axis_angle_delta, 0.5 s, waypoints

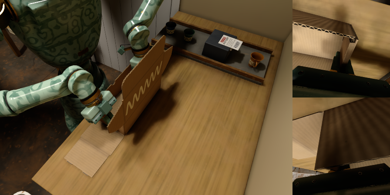R 573 -176 34, 57 9 -82, -16 99 -1, 2. L 507 75 38, 24 5 -97, -19 98 0, 9. Base. Camera 882 -355 669, -40 44 -81, 74 67 0

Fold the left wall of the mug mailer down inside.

right position: 0.0 0.1 -0.6; rotation: -0.80 -0.22 0.55 0.4; gripper: 0.0
left position: 0.2 0.1 -2.1; rotation: -0.83 0.56 0.00 0.3; gripper: 0.8
base: 0.0 0.0 0.0
